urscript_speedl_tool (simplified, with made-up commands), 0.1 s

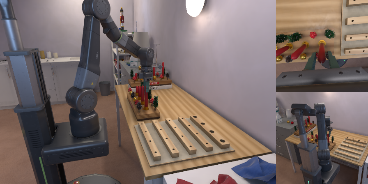R 49 363 1034, 0 100 0, 23 0 -97, 35. Base. Camera 550, 0 35 94, 100 1 0

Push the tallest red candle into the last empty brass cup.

speedl(in_tool([0.000, 0.000, 0.000, 0.00, 0.00, 0.00]), a=5)
rq_move(175)
set_base([0.000, 0.000, 0.00])
